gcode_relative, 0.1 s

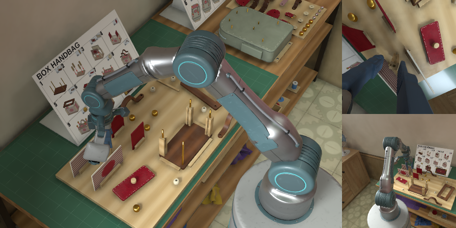R 567 232 111, 0 -1 -100, -76 65 -1, 38. Camera -260 774 1404, 45 -46 -76, -71 -70 0

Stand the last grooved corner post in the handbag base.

G91 G1 X0.2 Y-0.8 Z-5.6
